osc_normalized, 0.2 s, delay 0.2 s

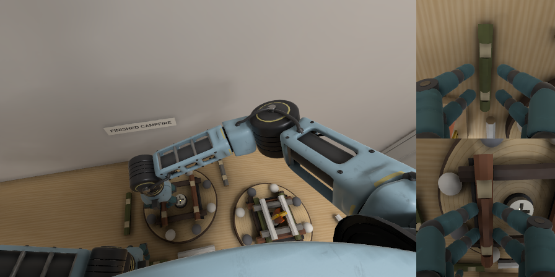R 319 99 832, 0 0 -100, -3 -100 0, 12, tips 19 -15 130, 19 14 131, -19 15 131, -19 -14 131. L 151 180 804, 0 0 -100, 100 -4 0, 26, tips 18 21 131, 19 -21 131, -19 -21 131, -19 21 131. Base. Camera 122 -11 1462, 54 -11 -84, -19 -98 0

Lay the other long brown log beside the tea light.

[0.002, -0.003, -0.014, 0.000, 0.000, 0.000, 1.00, 0.000, 0.000, 0.000, 0.000, 0.000, 0.000, 0.000, 0.000, 0.000, 0.000, 0.000, 0.000, -0.001, -0.004, -0.026, 0.000, 0.000, 0.000, 0.52, 0.000, 0.013, 0.000, 0.000, -0.008, 0.003, 0.000, -0.014, 0.003, 0.000, 0.009, 0.000, 0.000, 0.000, 0.000]
